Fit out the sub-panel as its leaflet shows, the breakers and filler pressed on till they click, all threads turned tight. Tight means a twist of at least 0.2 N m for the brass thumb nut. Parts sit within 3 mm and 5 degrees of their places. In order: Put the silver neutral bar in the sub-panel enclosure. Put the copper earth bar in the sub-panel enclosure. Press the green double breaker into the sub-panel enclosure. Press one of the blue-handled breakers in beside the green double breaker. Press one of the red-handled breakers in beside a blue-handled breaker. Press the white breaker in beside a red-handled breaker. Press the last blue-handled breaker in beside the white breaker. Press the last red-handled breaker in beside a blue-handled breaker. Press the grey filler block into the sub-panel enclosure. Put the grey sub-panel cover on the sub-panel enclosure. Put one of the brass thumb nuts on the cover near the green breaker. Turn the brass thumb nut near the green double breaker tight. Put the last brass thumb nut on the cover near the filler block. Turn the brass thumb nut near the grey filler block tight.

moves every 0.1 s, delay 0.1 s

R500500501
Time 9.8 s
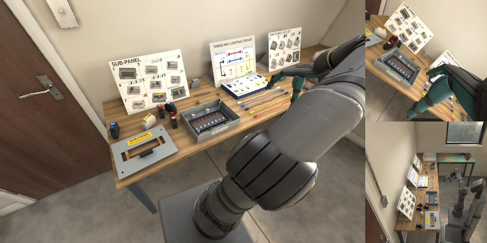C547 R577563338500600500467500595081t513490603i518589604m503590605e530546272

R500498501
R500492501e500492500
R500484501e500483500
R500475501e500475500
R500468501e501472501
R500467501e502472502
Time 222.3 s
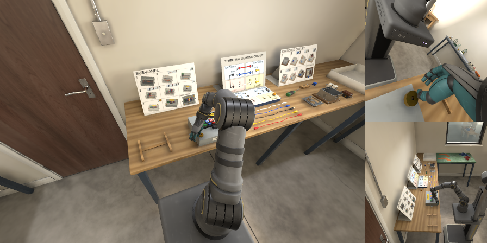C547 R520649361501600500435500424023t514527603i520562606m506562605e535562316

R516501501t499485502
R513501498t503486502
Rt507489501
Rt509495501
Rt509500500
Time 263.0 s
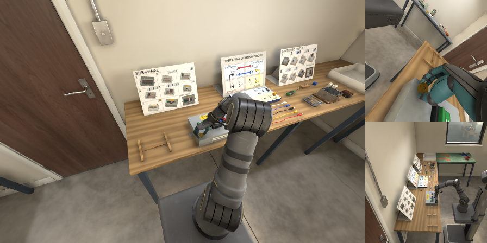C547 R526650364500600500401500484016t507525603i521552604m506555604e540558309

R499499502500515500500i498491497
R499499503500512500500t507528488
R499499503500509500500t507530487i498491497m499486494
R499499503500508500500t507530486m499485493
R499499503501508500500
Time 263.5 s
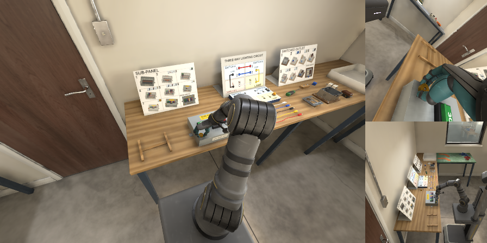C547 R526650364500600500400500504016t512525604i520551604m505556605e539556306

R499499504501507500500
R499499504500507500500
R500500501500499500500
hold
hold
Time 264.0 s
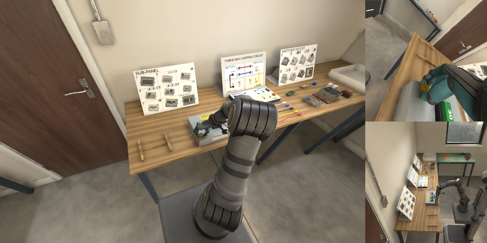C547 R526650363500600500400500509016t511525604i520550604m504556605e539555305

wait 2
Rt506520493i499494498m500489496
Rt502505499i500499499m500497499
Rt500499500i500501500m500501500
Rt500499500i500502500m500501500
Rt500499500i500502500m500502500
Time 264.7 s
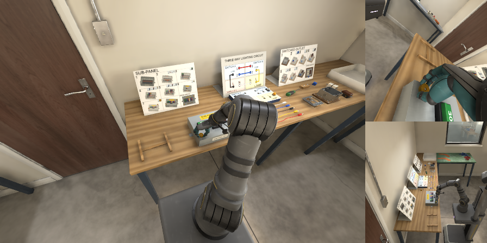C547 R526650363500600500400500507018t511524604i520552604m504557605e539555305

Rt501498500i500502500m500502500
Rt501492500i500508501m500507500
Rt502486500i500516501m500512500
Rt501484500i500519500m501516500
Ri500513500m501511500
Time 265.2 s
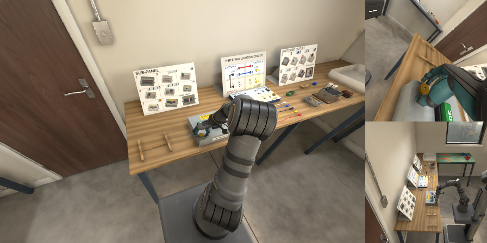C547 R526650363500600500400500508040t512513604i520564605m504567605e539555304

Rm501504500
hold
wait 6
R500497501
R499492502
R499483503
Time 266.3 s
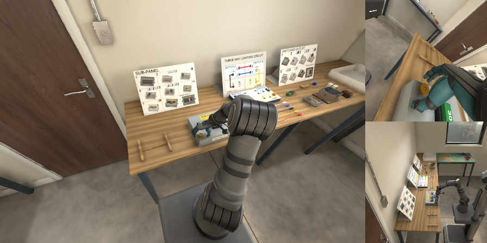C547 R526650363500600500400500508057t512504604i520573605m505574605e539555304

R498469503
R499459503
R499458502
R500465501
R500479500
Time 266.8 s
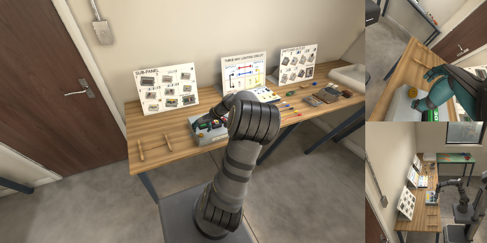C547 R526640364500600500400500508057t512504604i520573605m505574605e537552300

hold
hold
hold
hold
B500498500
B500493500
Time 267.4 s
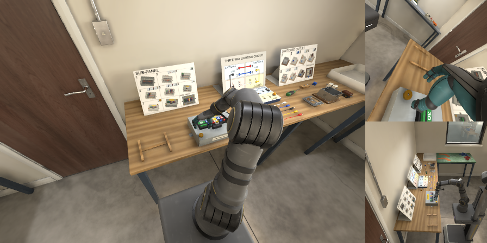C547 R526633364500600500400500508057t512504604i520573605m505574605e537551297

B500486500
B500479500
B500472500
B500465501
B500459501
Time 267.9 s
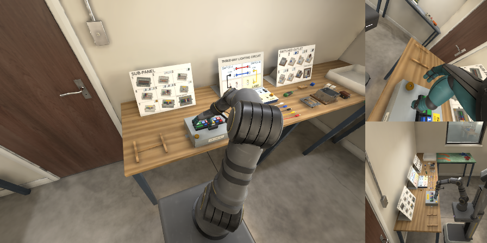C547 R526633364500600500400500508057t512504604i520573605m505574605e537551298

B500454501
B500449500
B500444500
B500439501
B501435501
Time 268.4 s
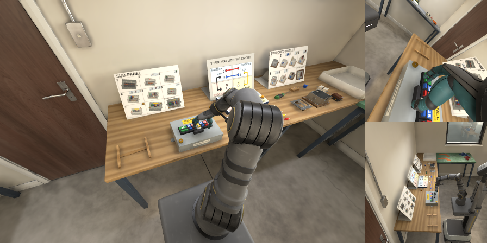C547 R526633364500600500400500508057t512504604i520573605m505574605e537551298

B501432501
B500429501
B500427501
B500426501
B500425501
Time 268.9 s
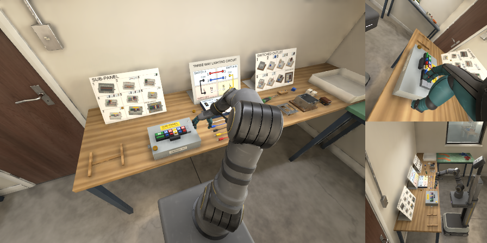C547 R526633364500600500400500508057t512504604i520573605m505574605e540551299

B500425501
B500425501
B500426501
B500428500
B501430500
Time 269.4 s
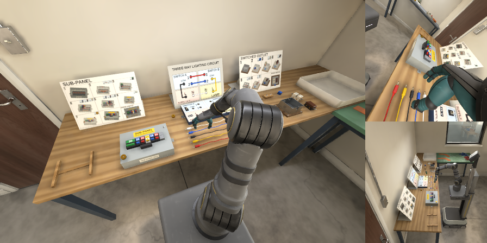C547 R526633364500600500400500508057t512504604i520573605m505574605e536551297

B501433501
B500437501
B500441501
B500446501
B500451501
